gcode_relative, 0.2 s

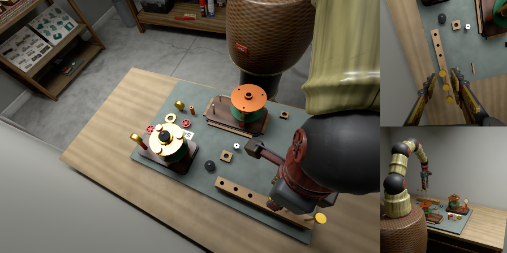R 620 447 204, -1 -1 -100, -98 -17 1, 38. Base. Camera 753 421 668, -22 -47 -85, -72 67 -19

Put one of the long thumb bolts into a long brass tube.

G91 G1 X2.6 Y2.3 Z-8.8 A0.0 B0.0 C0.3 S38.2
